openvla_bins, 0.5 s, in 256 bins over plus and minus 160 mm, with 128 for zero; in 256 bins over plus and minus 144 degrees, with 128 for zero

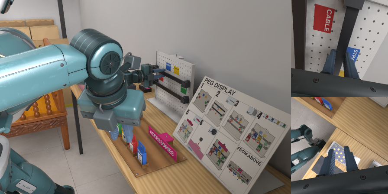R -50 79 494, 10 68 73, 96 12 -25, 22. L 93 -130 1255, 90 -18 40, -1 -92 -39, 19. Base. Camera 574, 0 -92 -39

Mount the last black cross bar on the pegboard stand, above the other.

128 128 128 128 128 128 51 128 130 129 128 128 128 75 128 128 128
